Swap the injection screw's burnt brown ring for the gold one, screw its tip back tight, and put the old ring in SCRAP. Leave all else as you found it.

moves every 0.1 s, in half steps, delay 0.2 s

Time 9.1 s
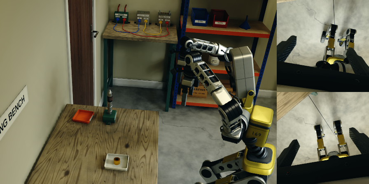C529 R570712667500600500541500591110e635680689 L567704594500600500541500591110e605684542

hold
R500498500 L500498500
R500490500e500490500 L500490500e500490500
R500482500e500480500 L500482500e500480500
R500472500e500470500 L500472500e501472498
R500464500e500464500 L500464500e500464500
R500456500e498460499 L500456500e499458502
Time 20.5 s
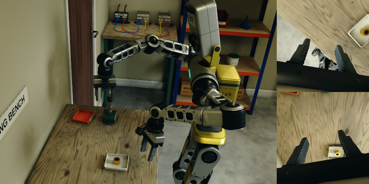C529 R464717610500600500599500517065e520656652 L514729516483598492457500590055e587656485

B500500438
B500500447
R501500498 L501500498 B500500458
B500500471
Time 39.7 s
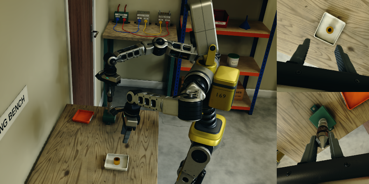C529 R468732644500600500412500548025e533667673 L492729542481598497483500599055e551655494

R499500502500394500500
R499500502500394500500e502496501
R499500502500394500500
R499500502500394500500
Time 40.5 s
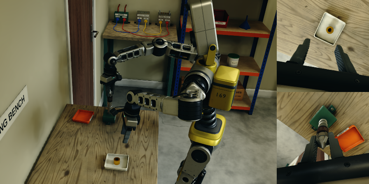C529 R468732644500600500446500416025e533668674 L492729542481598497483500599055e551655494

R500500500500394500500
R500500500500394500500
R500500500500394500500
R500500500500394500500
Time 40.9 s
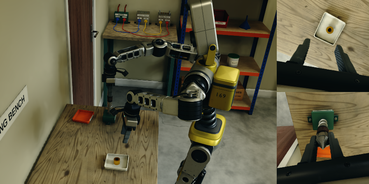C529 R468732644500600500522500402025e533669675 L492729542481598497483500599055e551655494

R500500500500394500500
R500500500500394500500
R500500500500394500500
R500498500500394500500
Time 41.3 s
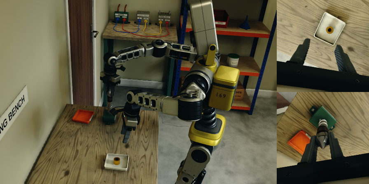C529 R468732644500600500585500447025e533670675 L492729542481598497483500599055e551655494

R500498500500394500500
R500498500500394500500
R500498500500396500500
R500498500500396500500
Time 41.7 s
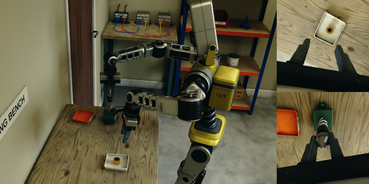C529 R468732644500600500597500522025e533671676 L492729542481598497483500599055e551655494

R500496500500394500500
R500496500500394500500
R500496500500394500500
R500496500500394500500
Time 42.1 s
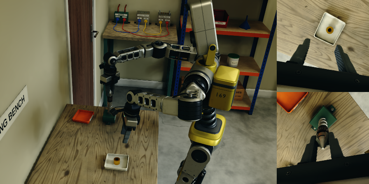C529 R468732644500600500553500585025e533672676 L492729542481598497483500599055e551655494

R500496500500410500500
R500496500500450500500
hold
hold
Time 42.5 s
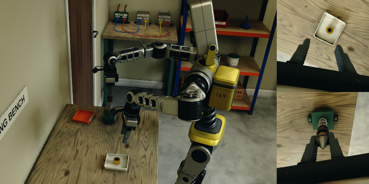C529 R468732644500600500482500598025e533673676 L492729542481598497483500599055e551655494

R500500500500500500500
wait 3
R500500500500500500512
hold
hold
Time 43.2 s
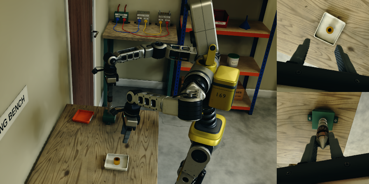C529 R468732644500600500475500597025e533673676 L492729542481598497483500599055e551655494

hold
hold
R500498500500528500500
R500498500500570500500
R500498500500596500500
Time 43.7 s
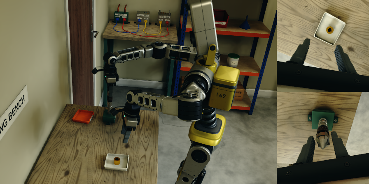C529 R468732644500600500475500597037e533673676 L492729542481598497483500599055e551655494

R500498500500604500500
R500500500500606500500
R500500500500606500500
R500500500500606500500
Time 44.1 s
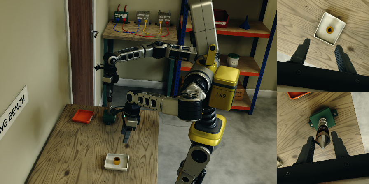C529 R468731644500600500537500593037e533673676 L492729542481598497483500599055e551655494

R500500500500606500500
R500500500500606500500
R500500500500604500500
R500500500500604500500
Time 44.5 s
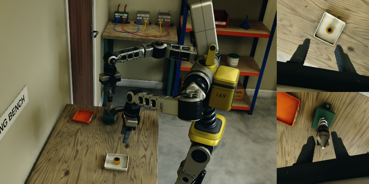C529 R468731644500600500592500539037e533672675 L492729542481598497483500599055e551655494

R500500500500606500500
R500500500500606500500
R500500500500606500500
R500500500500606500500
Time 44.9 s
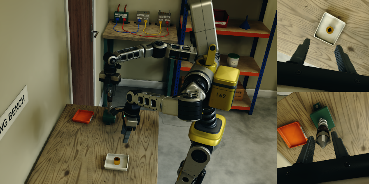C529 R468731644500600500593500463037e533672675 L492729542481598497483500599055e551655494

R500502500500606500500
R500502500500604500500
R500500500500604500500e501490498
R500500500502606501500
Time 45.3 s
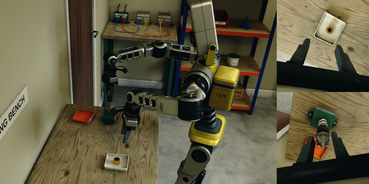C529 R468731644500600500548500412037e533671675 L492729542481598497483500599055e551655494

R500500500502606501500
R500500500500606500500
R500500500500606500500
R500500500500606500500
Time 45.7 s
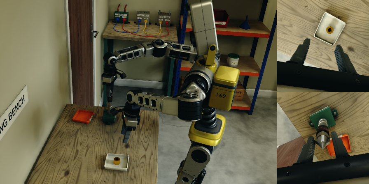C529 R468732644500600500472500404037e533670675 L492729542481598497483500599055e551655494

R500500500500604500500
R500500500500604500500
R500500500500606500500
R500500500500606500500
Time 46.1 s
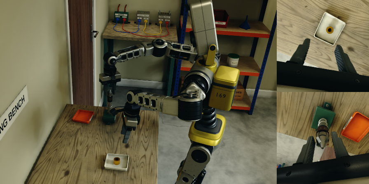C529 R468732644500600500408500460037e533669674 L492729542481598497483500599055e551655494

R500500500500604500500
R500500500500578500500
R500500500500536500500
hold
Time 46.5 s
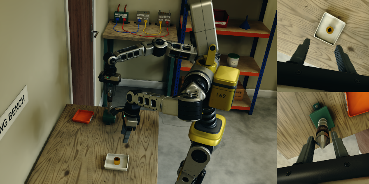C529 R468732644500600500407500537037e533668674 L492729542481598497483500599055e551655494

R500500500500500500463
hold
hold
R500502500
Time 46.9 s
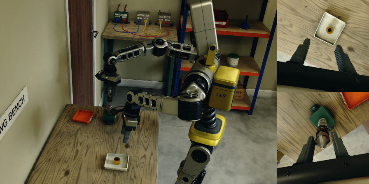C529 R468732644500600500414500551029e533668674 L492729542481598497483500599055e551655494

hold
R500500500500474500500
R500500500500430500500
R500500500500402500500
R500500500500396500500
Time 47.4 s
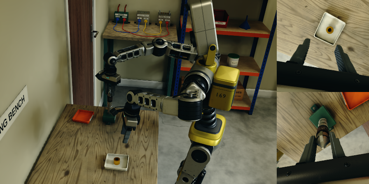C529 R468732644500600500411500545029e533668674 L492729542481598497483500599055e551655494

R500500500500396500500
R500500500500394500500
R500500500500394500500
R500500500500394500500
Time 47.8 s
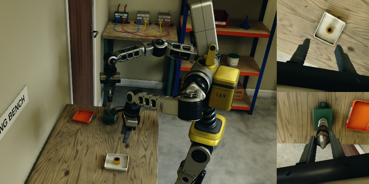C529 R468732644500600500404500472029e533669675 L492729542481598497483500599055e551655494

R500500500500394500500
R500500500500396500500
R500500500500396500500
R500500500500394500500
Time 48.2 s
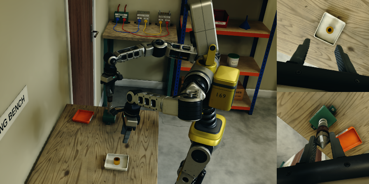C529 R468732644500600500452500412029e533670675 L492729542481598497483500599055e551655494

R500500500500394500500
R500500500500394500500
R500500500500394500500
R500500500500394500500
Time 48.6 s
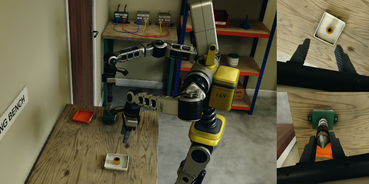C529 R468732644500600500528500404029e533671676 L492729542481598497483500599055e551655494

R500500500500394500500
R500500500500394500500
R500500500500396500500
R500500500500396500500
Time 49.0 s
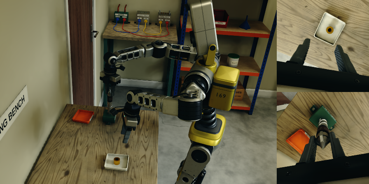C529 R468732644500600500588500452029e533672676 L492729542481598497483500599055e551655494

R500498500500394500500
R500498500500394500500
R500498500500394500500
R500498500500394500500e501494498
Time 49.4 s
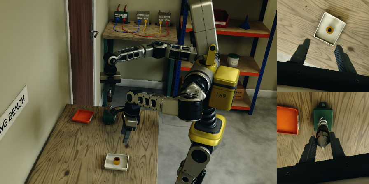C529 R468731644500600500596500528029e533673676 L492729542481598497483500599055e551655494

R500498500500394500500
R500496500500394500500
R500496500500394500500
R500496500500396500500
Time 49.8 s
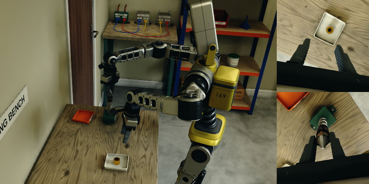C529 R468731644500600500548500588029e533672676 L492729542481598497483500599055e551655494

R500496500500422500500
R500496500500464500500
hold
hold
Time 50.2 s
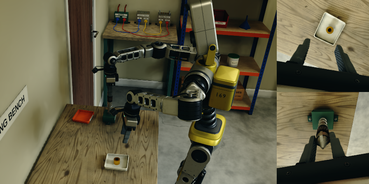C529 R468731644500600500480500598029e533673676 L492729542481598497483500599055e551655494

R500500500
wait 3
R500500500500500500510
R500500500500500500508
hold
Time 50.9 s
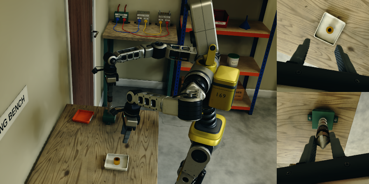C529 R468731644500600500476500597029e533673676 L492729542481598497483500599055e551655494

hold
R500500500500504500500
R500498500500538500500
R500498500500580500500
R500498500500602500500
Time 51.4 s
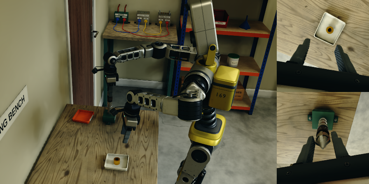C529 R468731644500600500480500598037e533673676 L492729542481598497483500599055e551655494

R500500500500604500500
R500500500500604500500
R500500500500606500500
R500500500500606500500
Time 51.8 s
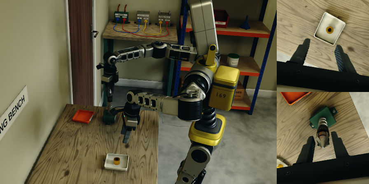C529 R468731644500600500551500586037e533673676 L492729542481598497483500599055e551655494

R500500500500606500500
R500500500500606500500
R500500500500606500500
R500500500500606500500
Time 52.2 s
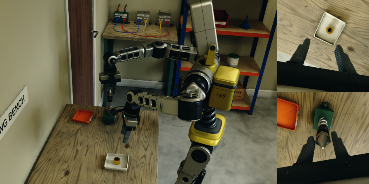C529 R468731644500600500597500524037e533672676 L492729542481598497483500599055e551655494

R500500500500604500500
R500500500500604500500
R500500500500606500500
R500500500500606500500
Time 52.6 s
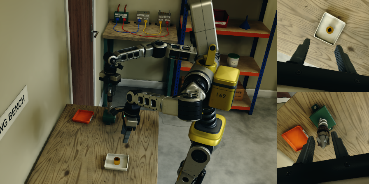C529 R468731644500600500586500449037e533672676 L492729542481598497483500599055e551655494

R500502500500606500500
R500502500500606500500
R500500500500604500500
R500500500500604500500e500488496
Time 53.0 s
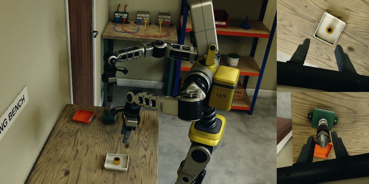C529 R468731644500600500524500403037e533671676 L492729542481598497483500599055e551655494

R500500500500606500500
R500500500500606500500
R500500500500606500500
R500500500500606500500
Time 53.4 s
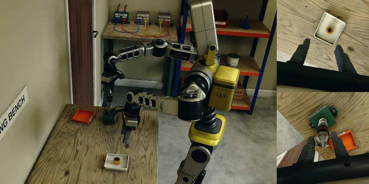C529 R468731644500600500448500414037e533669675 L492729542481598497483500599055e551655494

R500500500500606500500
R500500500500604500500
R500500500500604500500
R500500500500606500500
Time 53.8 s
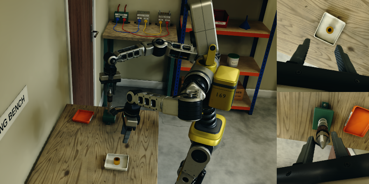C529 R468731644500600500403500476037e533669675 L492729542481598497483500599055e551655494

R500500500500602500500
R500500500500566500500
R500500500500526500500
hold
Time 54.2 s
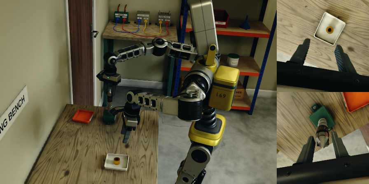C529 R468731644500600500412500548037e533668674 L492729542481598497483500599055e551655494

R501500498500498500463
hold
R500500500500500500500
hold
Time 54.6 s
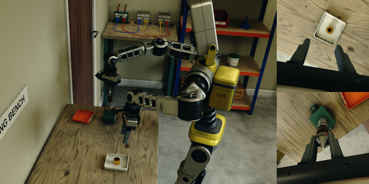C529 R468731644500600500414500552025e533667674 L492729542481598497483500599055e551655494

R500500500500494500500
R500500500500460500500
R500500500500420500500
R500500500500400500500
R500500500500396500500
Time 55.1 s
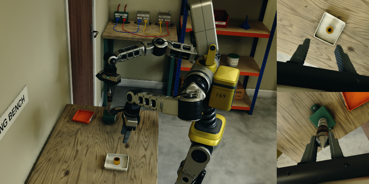C529 R468731644500600500409500541025e533668674 L492729542481598497483500599055e551655494

R500500500500394500500
R500500500500394500500
R500500500500394500500
R500500500500394500500
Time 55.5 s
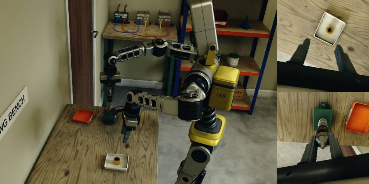C529 R468731644500600500406500467025e533669675 L492729542481598497483500599055e551655494

R500500500500394500500
R500500500500394500500
R500500500500396500500
R500500500500396500500
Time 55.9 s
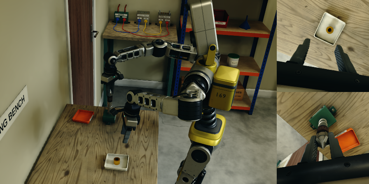C529 R468731644500600500448500414025e533670675 L492729542481598497483500599055e551655494

R500500500500394500500
R500500500500394500500
R500500500500394500500
R500500500500394500500
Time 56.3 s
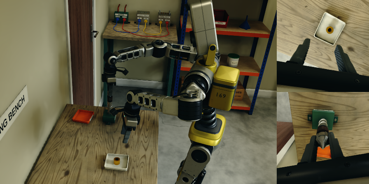C529 R468731644500600500533500406025e533671676 L492729542481598497483500599055e551655494

R500498500500394500500
R500498500500394500500
R500498500500394500500
R500498500500394500500
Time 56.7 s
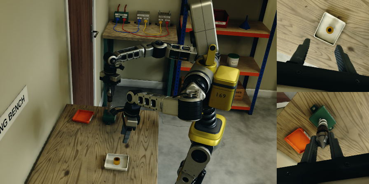C529 R468731644500600500590500457025e533672676 L492729542481598497483500599055e551655494

R500496500500394500500
R500496500500396500500
R500496500500396500500
R500496500500398500500
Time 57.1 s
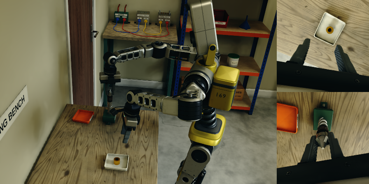C529 R468731644500600500594500534025e533673676 L492729542481598497483500599055e551655494

R500496500500432500500
hold
hold
hold
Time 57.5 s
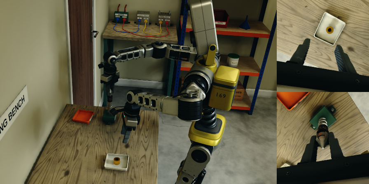C529 R468731644500600500553500585025e533673676 L492729542481598497483500599055e551655494

R502478501500500500500 L496500522500506500500
R508460501500498500500 L490500548500512500500
R528466505500496500500e513468544 L482500573500518500500
R555484509500492500500 L478498588499522502500
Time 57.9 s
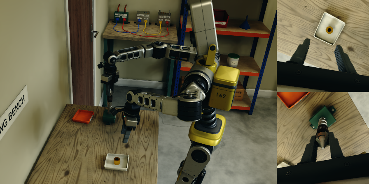C529 R468729644500600500552500586025e533672676 L492729544481598497485500599055e549656494

R578494515498488499500 L477498596501524503500
R595498516498486499500 L479498597502524501500e406636558
R607500518500484500500 L478498599500526500500e407606579
R611500518501484498500 L477498603499526502500
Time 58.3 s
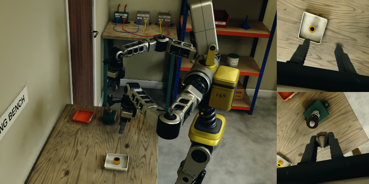C529 R479724646500600500547500589025e537666690 L487729562480598500500500600055e531681498

R607500518499484497500 L478500605499526502500e422546590
R599502515499484497500 L479498603502526501500e433512583
R577502511501488498500 L478498601502526501500e440490577
R551500507501492498500 L478498601501526503500e447492580
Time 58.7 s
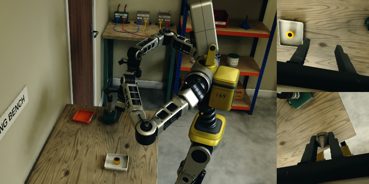C529 R502724650499600500536500593025e546663707 L482728583480598504519500598055e512698516

R525500503 L475498602501526503500e453490582
R507500503 L477498603502526501497e459486583
L478498601502526501500
L478498601502526501500
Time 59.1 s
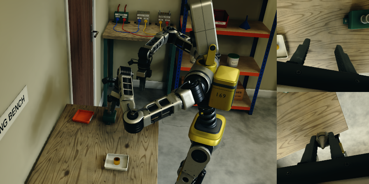C529 R514725652500600500529500596025e551662714 L477728605480598508538500593055e500697534

L478498601501526503500
L478500599501526503500
L479504591502524501500
L483510575502520501495
